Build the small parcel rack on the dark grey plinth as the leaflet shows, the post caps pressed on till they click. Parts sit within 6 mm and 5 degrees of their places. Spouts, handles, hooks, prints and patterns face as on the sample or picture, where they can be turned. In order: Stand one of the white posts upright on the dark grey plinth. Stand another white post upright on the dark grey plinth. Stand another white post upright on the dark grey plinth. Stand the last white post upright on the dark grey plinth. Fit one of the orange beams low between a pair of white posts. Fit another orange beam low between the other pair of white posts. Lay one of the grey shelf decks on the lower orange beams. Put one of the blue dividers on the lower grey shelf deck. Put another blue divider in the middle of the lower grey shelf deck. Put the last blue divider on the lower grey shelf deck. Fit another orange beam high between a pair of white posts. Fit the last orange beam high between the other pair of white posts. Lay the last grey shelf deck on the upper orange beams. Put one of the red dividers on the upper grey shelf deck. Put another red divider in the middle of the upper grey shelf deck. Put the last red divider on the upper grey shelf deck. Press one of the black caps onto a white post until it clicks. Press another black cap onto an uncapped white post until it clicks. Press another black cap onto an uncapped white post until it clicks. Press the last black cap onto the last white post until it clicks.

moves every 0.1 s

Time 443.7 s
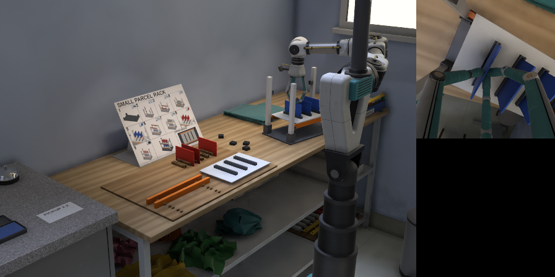C520 R602687889497600502581501559003t500490700i507504698m496504699e676606831

Rt500499500i502501500m498501500
Rt500498500i502501500m498501500
Rt500495499i505503500m493503500
Rt500489500i510506501m487506501
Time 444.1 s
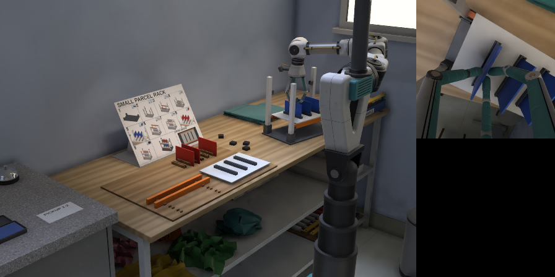C520 R602687889497600502581501559013t500485699i511506698m491507699e676606831

Rt500490500i510506501m487506501
hold
hold
hold
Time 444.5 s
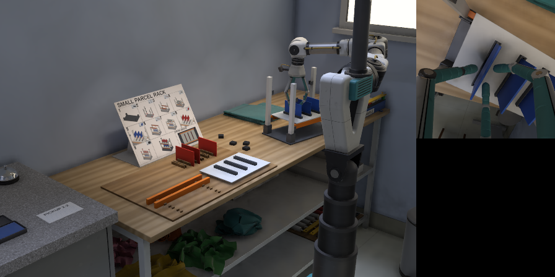C520 R602687889497600502581501559033t500477699i520511699m480512700e676606831

hold
hold
hold
hold
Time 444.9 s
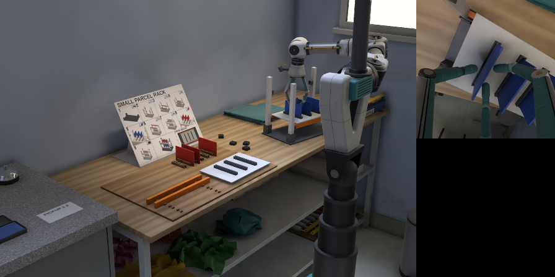C520 R602687889497600502581501559033t500477699i520511699m480512700e676606831

R500491498
R500483498
R499466498
R498452496
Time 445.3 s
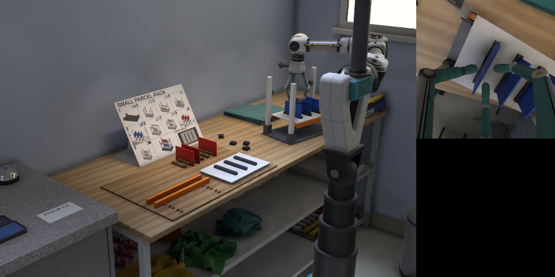C520 R601681889497600502581501559033t500477699i520511699m480512700e676605831

R495441492500498500500
R491436487500496500500e494482500
R485436479500494500500
R480438472500492499500
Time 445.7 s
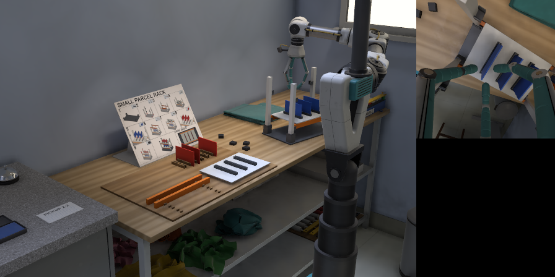C520 R598660885497600502578501563033t500477699i520511699m480512700e675600830

R474446464500490499500
R469454458499488499500
R464464452499486500500e485483501
R461472449499485500500
